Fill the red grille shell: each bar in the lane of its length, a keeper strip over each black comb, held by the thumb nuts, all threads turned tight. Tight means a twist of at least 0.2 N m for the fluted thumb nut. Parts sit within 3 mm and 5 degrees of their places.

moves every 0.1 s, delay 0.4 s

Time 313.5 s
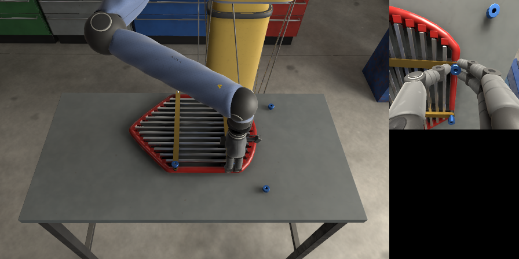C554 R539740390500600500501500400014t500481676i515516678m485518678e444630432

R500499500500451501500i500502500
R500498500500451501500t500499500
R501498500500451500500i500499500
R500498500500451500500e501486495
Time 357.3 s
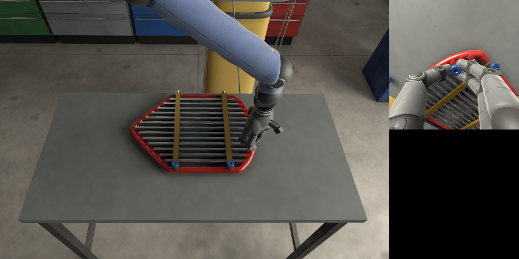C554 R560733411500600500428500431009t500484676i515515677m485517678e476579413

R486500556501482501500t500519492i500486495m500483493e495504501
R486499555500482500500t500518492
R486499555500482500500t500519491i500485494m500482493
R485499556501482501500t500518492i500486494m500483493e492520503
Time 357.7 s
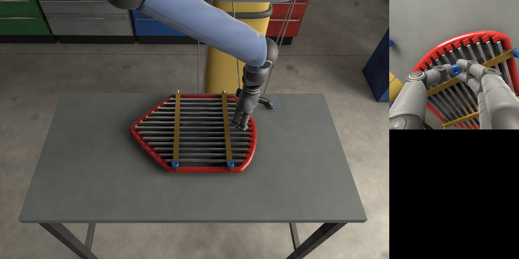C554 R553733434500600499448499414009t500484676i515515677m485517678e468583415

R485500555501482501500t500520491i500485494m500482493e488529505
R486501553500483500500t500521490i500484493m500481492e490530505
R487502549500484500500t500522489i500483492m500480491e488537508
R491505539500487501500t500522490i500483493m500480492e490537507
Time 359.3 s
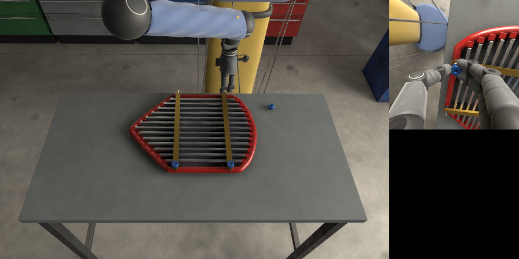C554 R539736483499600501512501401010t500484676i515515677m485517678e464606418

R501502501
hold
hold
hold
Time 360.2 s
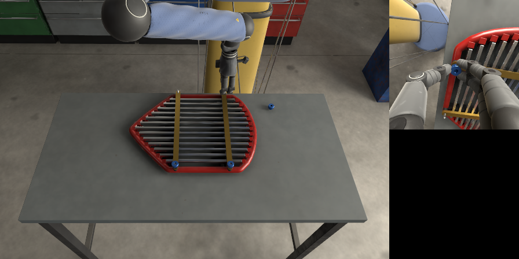C554 R539738483499600501513501401010t500484676i515515677m485517678e463608419

R501499501500521500500t500520491m500482493
R501500501500533500500t500523489i500484493m500480491e491503503
R502500501500542500500t500522490m500481492
R502499501500546500500t500523489m500480491e491502502
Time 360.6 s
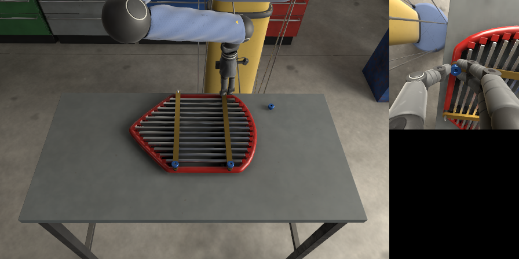C554 R539740483500600500510500400010t500483676i515515677m485517677e463610419

R501499500500547499500t500525487i500481492m500478490
R501500500500547500500t500527486i500480491m500477490
R501499501500544500500e493502503
R501499501500528500500
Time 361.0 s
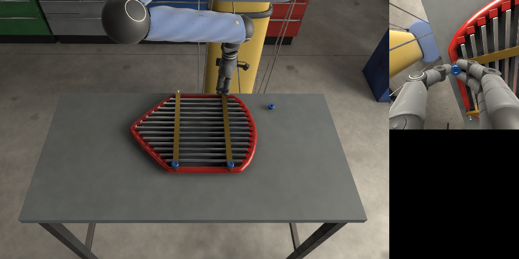C554 R539740483500600500460500408009t500483676i515515677m485517677e462611419

R501499501500511500500
hold
hold
Rt500519492i500487495m500484494
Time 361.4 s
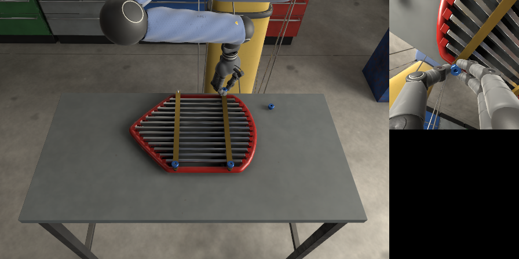C554 R540740482500600500413500450009t500483676i515514677m485516677e461613420

Rt500507497i500495498m500494498
Rt500499500i500501500m500501500
Rt500498500i500502500m500502500
Rt500497500i500503500m500503500
Rt500497500i500504500m500504500
Rt500496500i500506500m500505500
Ri500506500m500503500
Rt500498500i500503500
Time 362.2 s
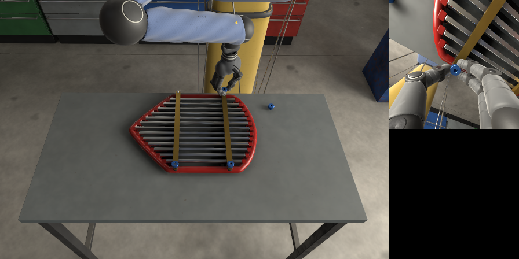C554 R539740482500600500411500453013t500481676i515516677m485518678e461613420

R501499501t500499500
hold
hold
R500498499
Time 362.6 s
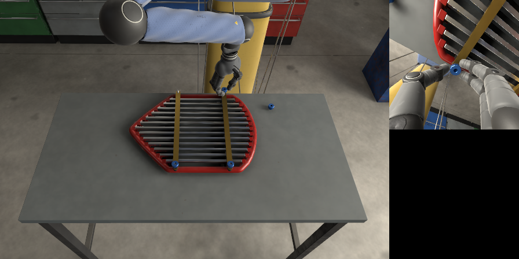C554 R539740482500600500411500453023t500477676i515522677m485523678e460613420

R495496488
R490494477
R484495477i500500501
R480498486
R477499500t500508498e461504520
R480499512e463515522
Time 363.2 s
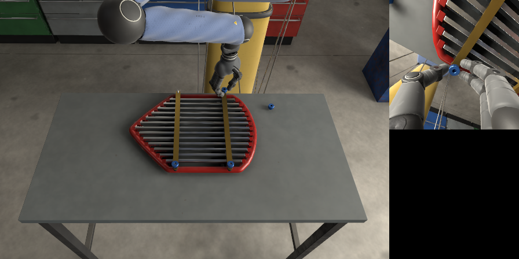C554 R538739480500600500411500454025t500475677i515523677m485523678e458611421

R489499524e480519515
R500499527t500499500
R513499522
R521499513
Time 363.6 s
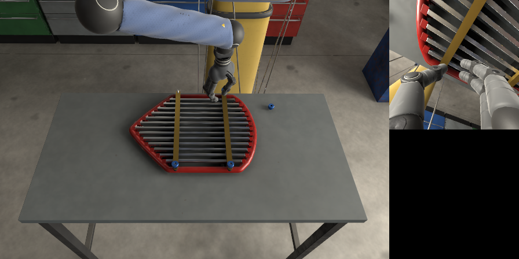C554 R531739474500600500411500454026t500475677i515523678m485523678e444608426

R523500501
R521500490t500497501
R513499478
R503499472t500502500
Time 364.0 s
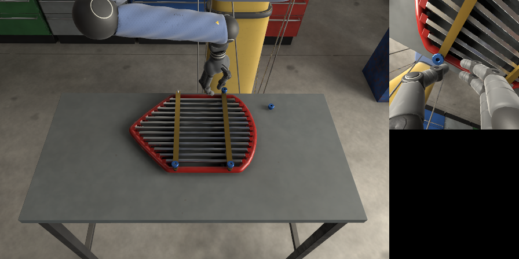C554 R529738483500600500411500454024t500477676i515523678m485523678e444615428

R490499477t500505499
R481499486t500508499
R477499500t500509498e468494515
R478499513t500508498e475497513
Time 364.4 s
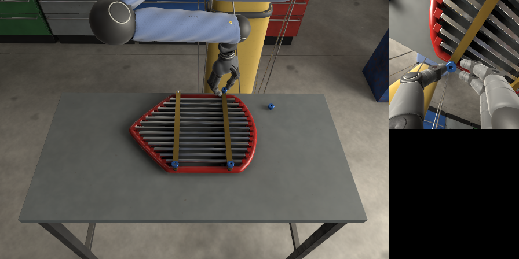C554 R537738481500600500412500453030t500470678i515523678m485523678e452616424

R489499524
R500499526t500499500
R512499521
R520499513t500497501
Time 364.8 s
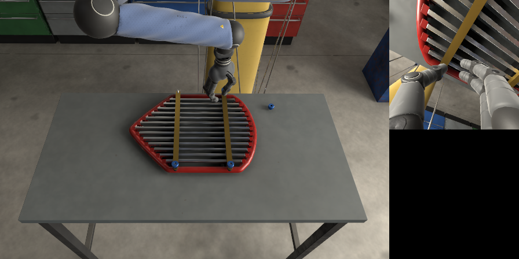C554 R531739474500600500411500454026t500475677i515523678m485523678e442612428

R523500501
R522500489t500494502
R514499477
R503499472
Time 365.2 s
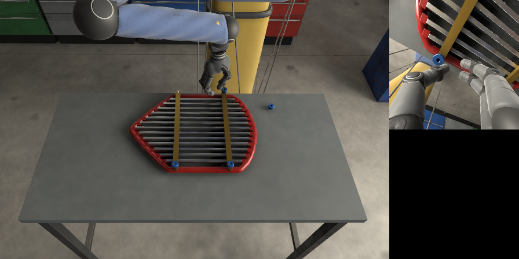C554 R529739483500600500411500453021t500480675i515523678m485523678e444615428

R489499477t500504499e472487510
R480499486t500506498e467487513
R477499500t500508498
R480499513t500507498
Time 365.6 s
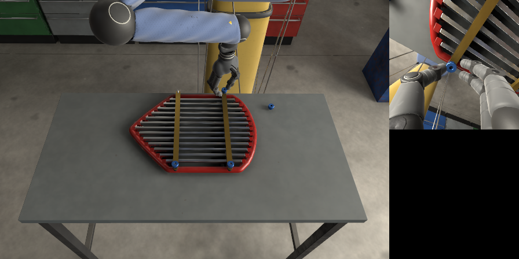C554 R537739480500600500412500453030t500471678i515523678m485523678e452616424

R489499524
R499499527
R512500522t500498500
R520499513t500497501
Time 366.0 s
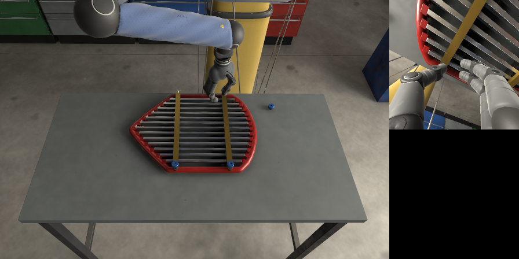C554 R531739473500600500411500454026t500474677i515523678m485523678e442612428

R523499500
R521499489t500496502
R513500477t500497501
R502500473e485486503
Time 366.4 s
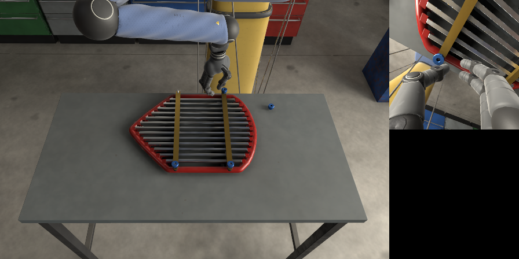C554 R529739483500600500411500454022t500479675i515523678m485523678e444616428

R489500477t500504499e473487510
R480499485t500507498e466490515
R476499500t500508498e466494516
R479499513t500507498e474499514
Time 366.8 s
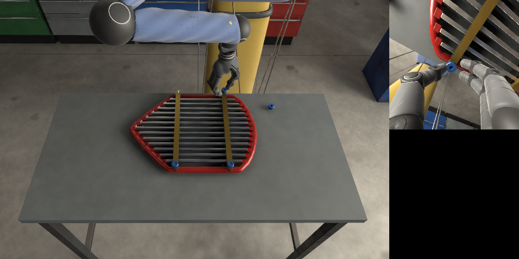C554 R537739481500600500412500453029t500471678i515523678m485523678e452616425

R489499524t500504499
R500499526
R512499521t500498501
R521499514
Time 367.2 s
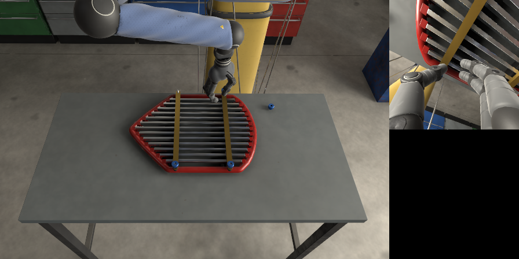C554 R531739474500600500411500454026t500474677i515523678m485523678e442612428

R527500503t500496501
R529501495t500495501
R521500493t500496501
hold
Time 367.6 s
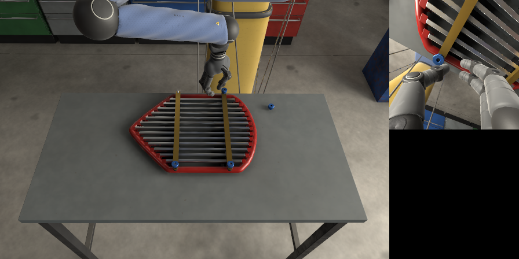C554 R529739483500600500411500453021t500479675i515523678m485523678e444616428

Rt500500501
Rt500501500
hold
hold
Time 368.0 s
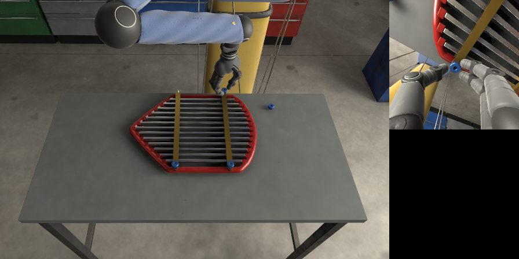C554 R539739483500600500412500453025t500475677i515523678m485523678e456618423

R502500500
R502500500
hold
hold
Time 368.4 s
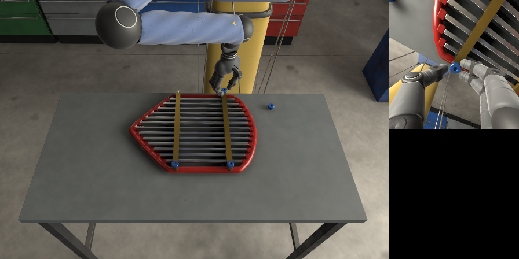C554 R539739483500600500411500453025t500475677i515523678m485523678e456618423

R497498488
R492498476
R485498476
R479499485
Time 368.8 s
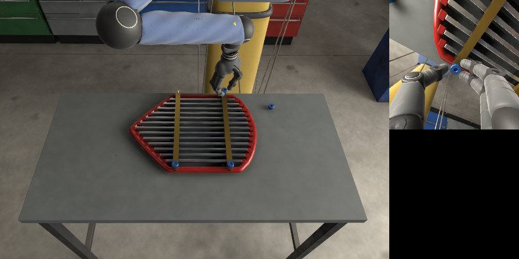C554 R540740482500600500411500454025t500475677i515523678m485523678e457618423

R476499499t500505499
R479499513
R489499525t500503499e491507505
R501499529e508510496
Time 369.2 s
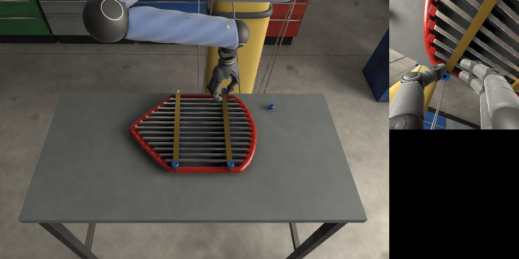C554 R535739474500600500411500454029t500472678i515523678m485523678e448615426

R514499524t500499500
R523498516t500496501
R528500504
R528500494t500495502
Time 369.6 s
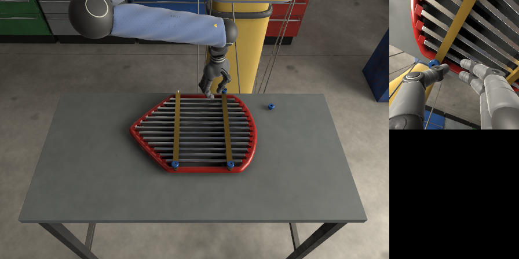C554 R528740480500600500411500454021t500479676i515523678m485523678e439615430

R519500493t500496501
hold
R501499502t500500499
Rt500501500
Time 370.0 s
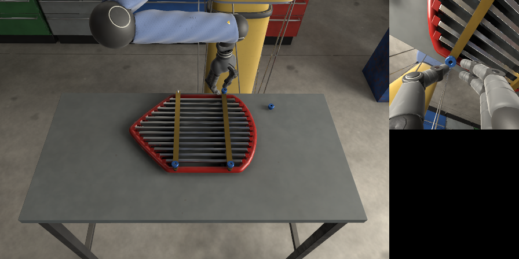C554 R536739484500600500412500453024t500477676i515523678m485523678e452619425

hold
hold
R502499501500487500500
R501499501500472500500
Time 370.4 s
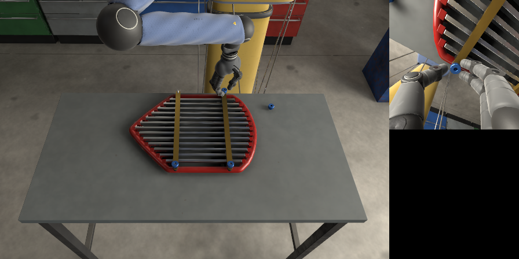C554 R539740483500600500411500454026t500475676i515523678m485523678e457619423

R500499502500462500500e499495501
R500500502499456500500
R500499502500453500500
R499499501500453501500
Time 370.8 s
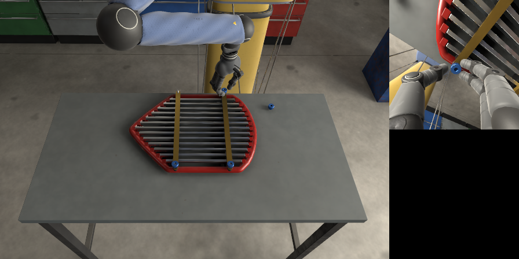C554 R540740483500600500418500443025t500475677i515523678m485523678e457619423

R500499501500454501500e498495499
R500499501500457500500
R501499501500472500500
hold
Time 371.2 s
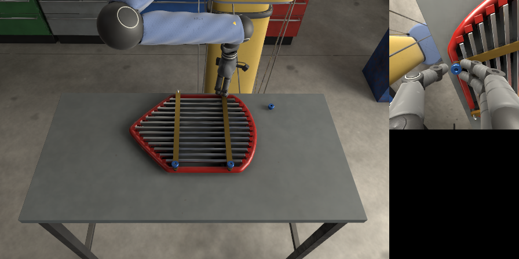C554 R539740483500600500469500405025t500475677i515523678m485523678e457618422

R501499501
R501499501500500500500
R501499501
hold
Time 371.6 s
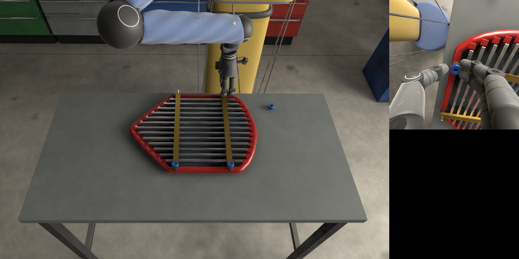C554 R539740483500600500518500402025t500475677i515523678m485523678e458617422

Rt500505500i500495500m500497501
Ri500494500m500496501
R501499501500501500500t500506500i500494500m500495500
R501499501500502500500t500505500i500494500m500494500
R501499501500504500500t500501499i500498499m500498499
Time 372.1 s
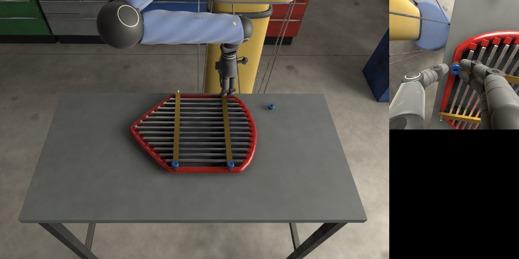C554 R539740483500600500519500402025t500475677i515523678m485523678e458617422

R501499502500511500500t500511495i500491496m500491496
R501499502500519500500t500522489i500483492m500483492e498499502
R502499501500532500500t500529485i500477489m500477490
R502498501500543500500t500527486
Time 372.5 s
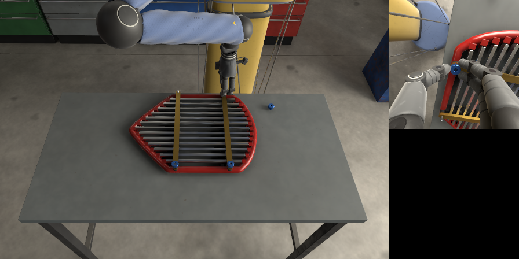C554 R539740483500600500517500402016t500481677i515518679m485520679e457617422

R502498501500549500500t500526487i500479491
R502498501500550500500e496501502
R502498500500550500500
R501498500500550500500t500525487
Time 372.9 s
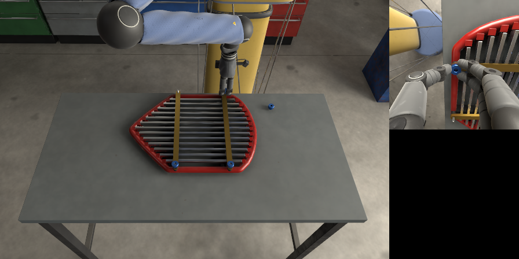C554 R539740483500600500489500401010t500484675i515516677m485517677e458617422

R501498500500550500500
R501498501500550500500e493502504
R501498501500550500500
R501498501500550500500
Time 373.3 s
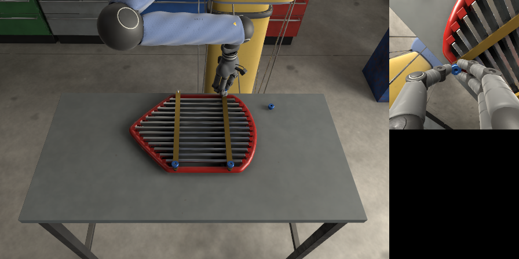C554 R540740483500600500426500432009t500484675i515516677m485517677e457619422

R500498501500550500500e491502504
R500498501500550500500
R500498501500550500500
R500498501500550500500e492501504
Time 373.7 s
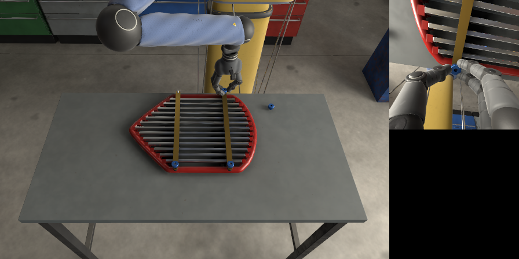C554 R540740482500600500400500498009t500484675i515516677m485516677e456620424

R500498502500550500500
R500498502500550500500
R500498502500544500500e492501504
R501498502500526500500
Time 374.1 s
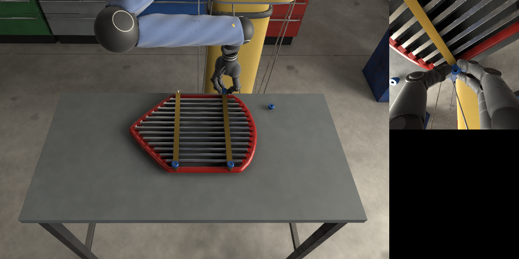C554 R539740481500600500424500565009t500484675i515515677m485516677e454622425

hold
hold
R502498502500518500500
R501498502500536500500
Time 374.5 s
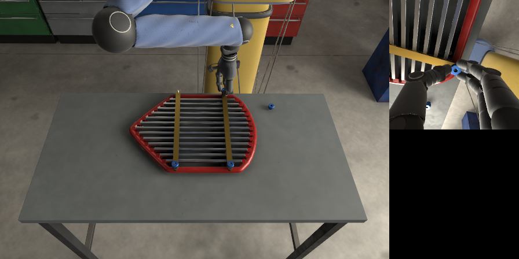C554 R539740481500600500484500599009t500484675i515515677m485516677e452623426

R501498503499545500500
R501498503499546500500e493502503
R501498502500532500500
R502498502500514500500
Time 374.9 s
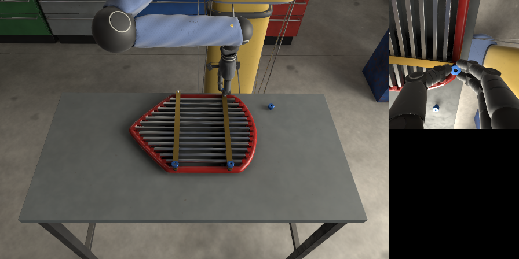C554 R539740481500600500501500600009t500484675i515515677m485516677e452623426

hold
hold
R502498502500517500500e502486494
R502498502500535500500e505482492
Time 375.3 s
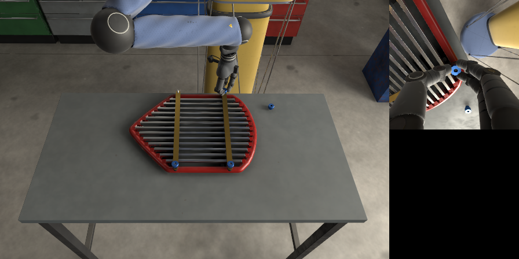C554 R538740481500600500556500583009t500484675i515514677m485517677e451625427

R502498502500546500500
R502498502500548499500i500485493e493498503
R503498500500533500500t500527486i500489494m500475490
R503498499500513500500i500493496m500474489
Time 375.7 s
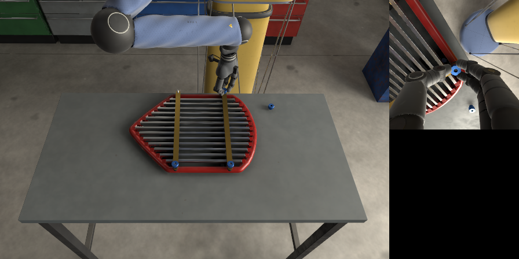C554 R538740482500600500565500576009t500483675i515513677m485517677e452623426

R503498499500503500500
hold
Rt500521490i500496498m500478492
Rt500508497i500498499m500491497
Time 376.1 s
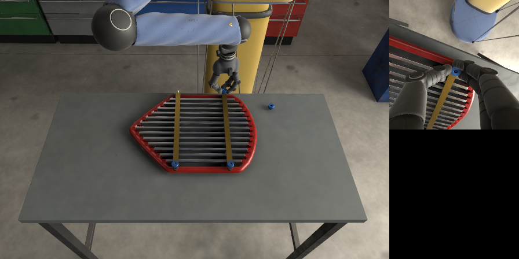C554 R537741483500600500596500528006t500484675i515506675m485520678e453621425

Rt500499500i500501500m500501500
Rt500498500i500502500m500502500
Rt500498500i500504500m500503500
Rt500497500i500505500m500504500
Rt500493500i500517502m500506500
Rt500493501i500521504m500504500
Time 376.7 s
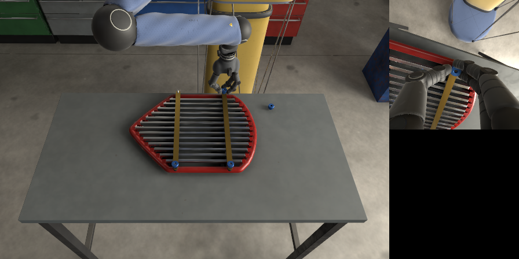C554 R538740483500600500597500525008t500483676i515506675m485521678e453621425

Rt500496501i500523504m500500499
Ri500512502m500498500
Rt500499500i500501500
Ri500496500
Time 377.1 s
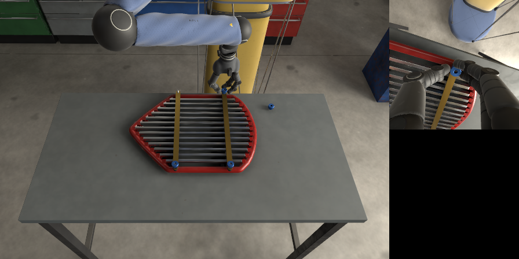C554 R538741483500600501597500525016t500478676i515509674m485525678e453621425

R501498501
R501496501
R501495501
R501493501
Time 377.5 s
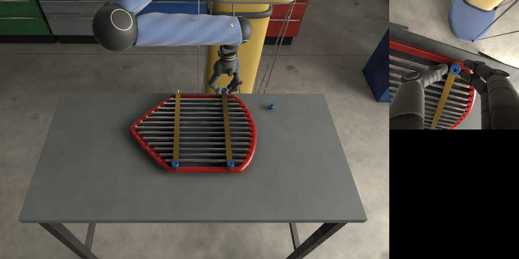C554 R538740482500600500597500525031t500474677i515529678m485526678e453621425

R502490501500499500500
R508486500500491500500
R516484498500480500500
R526487495500468501500
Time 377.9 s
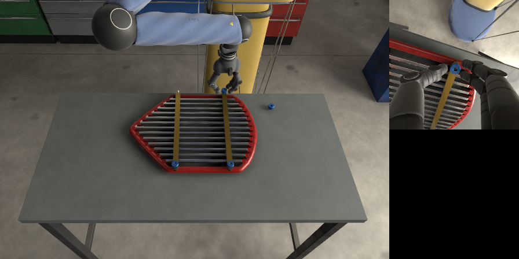C554 R538739482500600500597500525029t500473676i515525678m485525678e453620425

R533493493500459501500
R535497492500455501500e538489486
R535498493500454500500e543474483
R535498492500454500500e543475486
